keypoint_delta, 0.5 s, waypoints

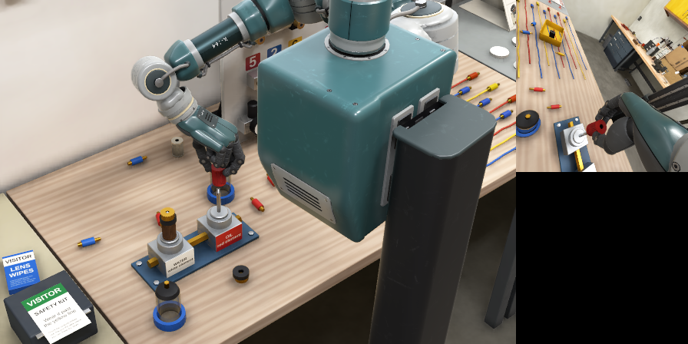R -69 948 1183, 1 100 0, 99 -1 -16, 19, tips 15 29 124, 24 62 125, 7 63 125, -10 43 56, -22 42 51. Base. Camera 1136, 0 63 78, 100 -1 0

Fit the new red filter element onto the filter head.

R499509499514500498484501503t500514496i499494498m500494498r500500500l501499500 B500500500
